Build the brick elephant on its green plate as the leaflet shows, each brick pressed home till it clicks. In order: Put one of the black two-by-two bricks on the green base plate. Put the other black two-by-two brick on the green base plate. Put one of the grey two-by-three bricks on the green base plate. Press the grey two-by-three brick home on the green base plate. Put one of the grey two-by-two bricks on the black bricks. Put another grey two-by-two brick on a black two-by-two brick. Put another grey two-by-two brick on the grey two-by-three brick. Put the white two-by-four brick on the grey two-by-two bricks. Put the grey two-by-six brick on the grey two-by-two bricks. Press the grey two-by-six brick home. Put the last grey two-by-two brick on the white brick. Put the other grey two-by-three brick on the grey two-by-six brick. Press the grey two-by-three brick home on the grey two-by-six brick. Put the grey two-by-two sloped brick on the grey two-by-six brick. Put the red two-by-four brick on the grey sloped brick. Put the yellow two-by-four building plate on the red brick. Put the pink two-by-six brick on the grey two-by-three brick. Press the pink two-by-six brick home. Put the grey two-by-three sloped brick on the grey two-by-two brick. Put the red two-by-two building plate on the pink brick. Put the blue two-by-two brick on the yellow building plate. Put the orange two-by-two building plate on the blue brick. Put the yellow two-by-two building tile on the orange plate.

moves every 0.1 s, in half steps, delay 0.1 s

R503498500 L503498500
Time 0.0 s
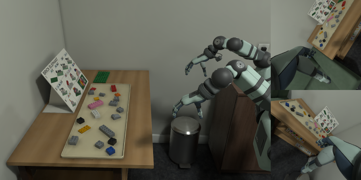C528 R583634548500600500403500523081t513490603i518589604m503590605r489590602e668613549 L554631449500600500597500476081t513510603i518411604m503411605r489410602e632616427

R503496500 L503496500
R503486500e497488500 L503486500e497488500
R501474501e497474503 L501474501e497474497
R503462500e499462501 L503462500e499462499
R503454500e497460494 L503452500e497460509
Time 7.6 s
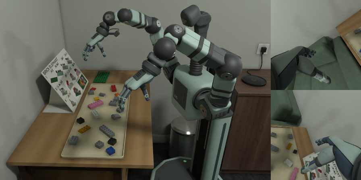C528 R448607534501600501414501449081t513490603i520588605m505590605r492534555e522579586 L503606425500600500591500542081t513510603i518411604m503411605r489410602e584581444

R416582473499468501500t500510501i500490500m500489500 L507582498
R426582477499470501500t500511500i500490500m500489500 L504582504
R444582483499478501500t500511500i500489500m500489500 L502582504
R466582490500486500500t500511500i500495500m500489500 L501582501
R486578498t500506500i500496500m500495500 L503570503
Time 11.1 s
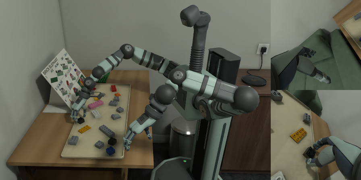C528 R425691526500600500433500425042t513512604i520566606m505567605r492534555e488617590 L505643423500600500590500544081t513510603i518411604m503411605r489410602e592599424

R510500510
R512498514
R512498514
R507500510
R504502504
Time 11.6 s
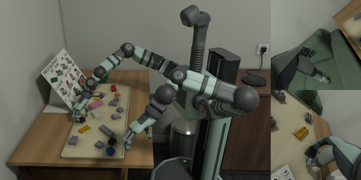C528 R427692529500600500433500425042t513512604i520566606m505567605r492534555e489616593 L505643423500600500590500544081t513510603i518411604m503411605r489410602e592599424

R501504501
R501506501t500502500i500498500m500498500
R501504501t500505500i500495500m500495500
Rm500495500
R501500501t500504500i500495500m500495500
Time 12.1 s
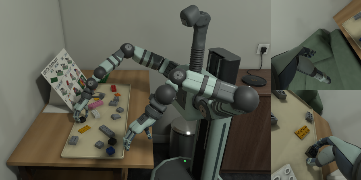C528 R427693529500600500433500425037t513514604i520564606m505564605r492534555e489617594 L505643423500600500590500544081t513510603i518411604m503411605r489410602e592599424

R501502501t500504500i500494500m500495500
Rt500504500i500494500m500495500
Rt500504500i500497500m500495500
Rt500505499i500497499m500498499
R503498503t501514497i499493498m500494498r500500498
R503488508t502523493i499489497m500490496
R502476521500504500500t502524493i499488497m499489496r500500497
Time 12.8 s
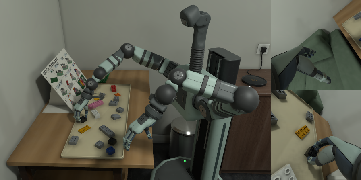C528 R427694529500600500434500425028t513518605i520558605m505559605r492534555e489617594 L505643423500600500590500544081t513510603i518411604m503411605r489410602e592599424

R504460548500508500500t502524492i499486496m499488495
R507450575500514500500m499487495r500500498
R506462602500518500500r500500498e531484575 L503498503
R507484616500520500500r500500498
R508496623500522500500
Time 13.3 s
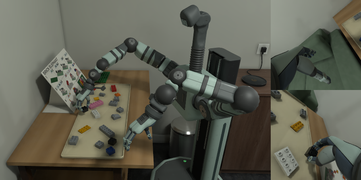C528 R428684544500600500426500432026t513519604i520558605m505558605r492534551e494612606 L505643423500600500590500544081t513510603i518411604m503411605r489410602e593599424

R508498623500522500500r500500498
R508500623500522500500
R508500623500522500500
R507500621500522500500r500501498e542524564
R507498621501522499500e542528558
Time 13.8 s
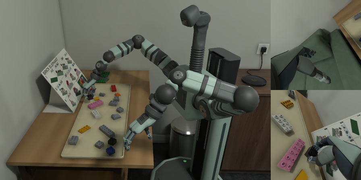C528 R429684578500600500414500449026t513519604i520558605m505558605r492534549e506614628 L505643423500600500590500544081t513510603i518411604m503411605r489410602e592599424

R508498620501522499500
R508498620500522500500
R508500623500520500500m500488496r500501499
R508500623503520500500
R508498620503522500500
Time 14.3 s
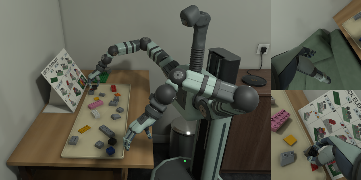C528 R431684612500600499405500468026t513519604i520558605m505558605r492535547e518623642 L505643423500600500590500544081t513510603i518411604m503411605r489410602e592599424

R507498619500522500500e522536523
R507498621500522500500e515544519
R508498623503522500500e506536511
R510498621503522500500e500514503
R510498619501522499500e491498495
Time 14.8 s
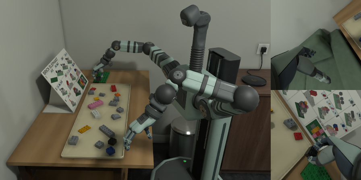C528 R432684646500600499401500488026t513519604i520558605m506558605r492536546e523633648 L505643423500600500590500544081t513510603i518411604m503411605r489410602e592599424

R508498612500520500500
R507504597501518501500t503524492
R505514568503514500500
R504524539503508500500
R503522517
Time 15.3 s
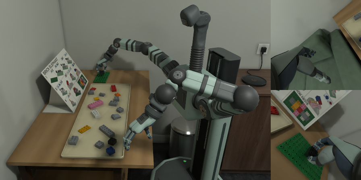C528 R434686673500600499400500505026t513519604i520558605m506558605r492536546e519632646 L505643423500600500590500544081t513510603i518411604m503411605r489410602e592599424

R503516503
hold
R501500499
hold
hold
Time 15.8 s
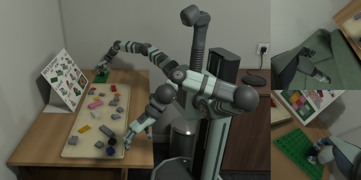C528 R434690675500600500400500507026t513519604i520558605m506558605r492536546e519633646 L505643423500600500590500544081t513510603i518411604m503411605r489410602e592599424

hold
hold
R503496497
R504496496
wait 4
Rt504524492
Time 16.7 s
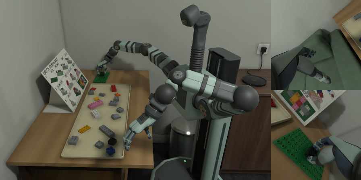C528 R434690675500600500400500506026t513519604i520558605m506558605r492536546e519633646 L505643423500600500590500544081t513510603i518411604m503411605r489410602e592599424

hold
hold
R499500499499504501500
R497504497
R498506496499502501500
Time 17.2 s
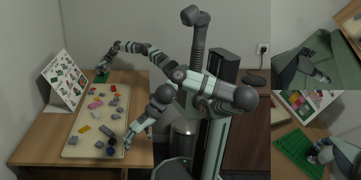C528 R433691675500600500400500508026t515519604i520558605m506558605r492536546e519633646 L505643423500600500590500544081t513510603i518411604m503411605r489410602e592599424

R501506496
R501504501
R499500504
R500500497
R503498491t501524492 L501500499
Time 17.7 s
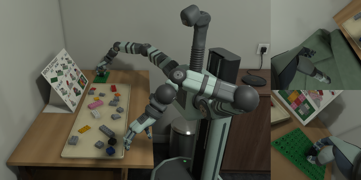C528 R432692675499600499400499509026t515519604i520558605m506557605r492536546e518634646 L505643423500600500590500544081t513510603i518411604m503411605r489410602e592599424

R507498496
R509498505
R502498507
R494498500
R500498494
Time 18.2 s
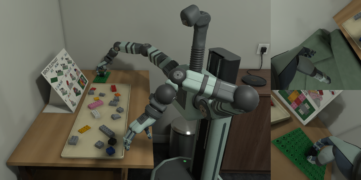C528 R433692675499600499400499509026t514519604i520558605m506557605r492536546e519634646 L505643423500600500590500544081t513510603i518411604m503411605r489410602e592599424

R510498493
R508504497
R501510501
R500512503
R501516501
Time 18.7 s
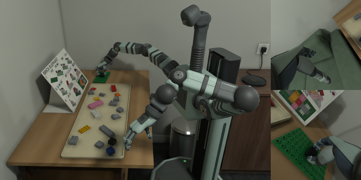C528 R433692674499600499400499508026t514519604i520557605m506557605r492536546e519634647 L505643423500600500590500544081t513510603i518411604m503411605r489410602e592599424

hold
hold
R503512503t500525492m499490496
hold
hold
R503512503t502530489i498485495m500488495
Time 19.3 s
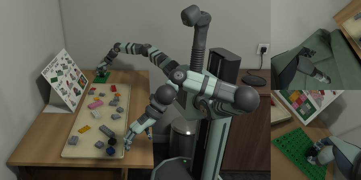C528 R433693674499600499400499509026t514518604i520557605m505556605r492536546e519635646 L505643423500600500590500544081t513510603i518411604m503411605r489410602e592599424

R503514503t502532488m500487495
R503516503
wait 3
R503516503
hold
hold
R503506503
R503496503
R501492501
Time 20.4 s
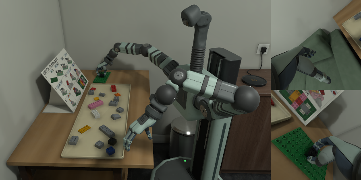C528 R433693674499600499400499509025t514519604i520557605m506557605r492536546e519634646 L505643423500600500590500544081t513510603i518411604m503411605r489410602e592599424

R503488500
R503478494
R504470484
R504458460
R507450440
